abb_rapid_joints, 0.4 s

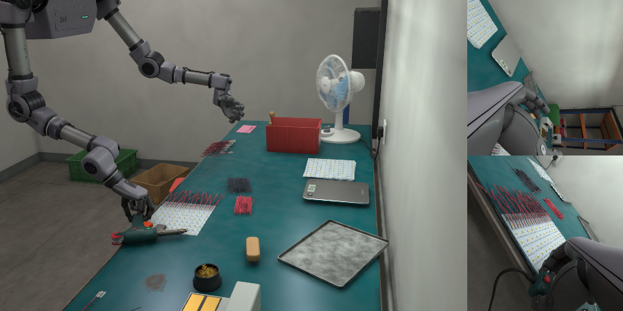R joints -11 -1 80 12 -32 -32, 374 -253 22, 5 -13 -99, 93 36 0, 30, tips 15 23 124, 22 69 125, 5 68 125, -11 40 59, -27 38 54. L joints 23 14 56 105 -69 21, 569 151 299, -6 -96 28, -88 19 44, 58, tips 15 -10 124, 24 -84 126, 5 -84 125, -14 -83 122, -36 -84 109. Torso joints 674. Base. Camera 1023 -1335 683, -27 90 -35, 96 27 -4
T_ROB_R: MoveAbsJ [-11.3,-0.6,79.6,11.8,-31.9,-32.3], vmax, fine, tool0;
T_ROB_R: g_MoveTo 30.2;
T_ROB_R: Set_thumb [14.8,23.4,124.2];
T_ROB_R: Set_index [22.5,69.3,125.3];
T_ROB_R: Set_middle [5.0,67.9,125.3];
T_ROB_R: Set_ring [-11.5,40.1,59.2];
T_ROB_R: Set_little [-27.2,37.7,53.7];
T_ROB_L: MoveAbsJ [22.8,14.3,56.4,105.0,-69.1,21.4], vmax, fine, tool0;
T_ROB_L: g_MoveTo 58.3;
T_ROB_L: Set_thumb [15.0,-10.3,124.3];
T_ROB_L: Set_index [23.8,-83.6,125.8];
T_ROB_L: Set_middle [5.0,-83.8,125.3];
T_ROB_L: Set_ring [-14.0,-83.5,121.7];
T_ROB_L: Set_little [-35.9,-84.2,109.4];
Set_torso [673.6];
Set_base [0.0,0.0,0.0];

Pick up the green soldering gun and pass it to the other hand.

T_ROB_R: MoveAbsJ [-11.2,0.9,81.4,16.4,-34.6,-33.2], vmax, fine, tool0;
T_ROB_R: g_MoveTo 15.6;
T_ROB_R: Set_thumb [19.8,64.9,106.0];
T_ROB_R: Set_index [20.5,46.3,117.3];
T_ROB_R: Set_middle [5.0,47.8,116.3];
T_ROB_R: Set_ring [-11.4,41.0,57.2];
T_ROB_R: Set_little [-27.2,39.1,51.6];
T_ROB_L: MoveAbsJ [22.9,14.2,56.3,105.0,-69.1,21.4], vmax, fine, tool0;
T_ROB_L: g_MoveTo 58.4;
T_ROB_L: Set_thumb [14.8,-10.7,124.2];
T_ROB_L: Set_index [23.8,-84.0,125.8];
T_ROB_L: Set_middle [5.0,-83.6,125.3];
T_ROB_L: Set_ring [-14.4,-84.1,121.7];
T_ROB_L: Set_little [-35.9,-84.6,109.5];
